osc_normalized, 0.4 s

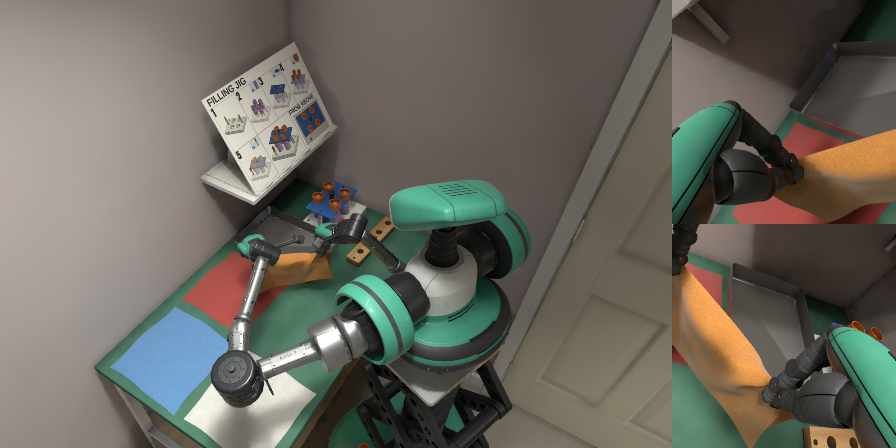R 408 75 176, 7 8 -99, 99 -9 7, 0, tips 16 47 124, 25 45 124, 8 57 127, -10 43 56, -22 42 51. L 497 235 174, 15 -6 -99, -97 18 -16, 0, tips 13 -47 124, 23 -45 124, 7 -58 126, -10 -43 56, -22 -42 51. Base. Camera -395 659 1273, 56 -44 -70, -61 -79 1

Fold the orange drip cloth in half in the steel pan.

[0.037, 0.067, -0.008, 0.011, -0.040, -0.083, 1.00, 0.000, 0.000, 0.000, 0.000, 0.000, 0.000, 0.000, 0.000, 0.000, 0.000, 0.000, 0.000, 0.000, 0.000, 0.000, 0.100, 0.014, -0.008, -0.017, -0.076, -0.070, 0.99, 0.000, 0.000, 0.000, 0.000, 0.000, 0.000, 0.000, 0.000, 0.000, 0.000, 0.000, 0.000, 0.000, 0.000, 0.000, 0.000, 0.000, 0.000]
